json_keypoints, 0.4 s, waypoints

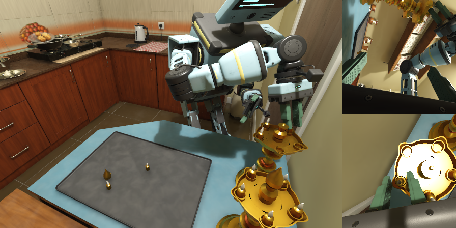R 614 -156 265, 46 -3 -89, -7 -100 0, 28. L 348 -37 122, 53 -82 21, 2 26 96, 110. Base. Camera 858 -633 578, -77 31 -56, 38 93 -1
{"right": {"points": [558.1, -152.5, 371.2, 615.4, -131.6, 265.1, 612.2, -179.8, 264.9]}, "left": {"points": [283.6, 61.3, 96.1, 349.0, -19.9, 184.2, 346.6, -53.9, 58.8]}, "base": [0.0, 0.0, 0.000]}

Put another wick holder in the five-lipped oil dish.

{"right": {"points": [554.5, -159.0, 442.3, 612.3, -137.8, 336.6, 608.7, -185.9, 336.0]}, "left": {"points": [283.7, 61.3, 95.3, 348.7, -19.8, 183.7, 346.3, -54.2, 58.3]}, "base": [-0.1, 0.0, 0.000]}
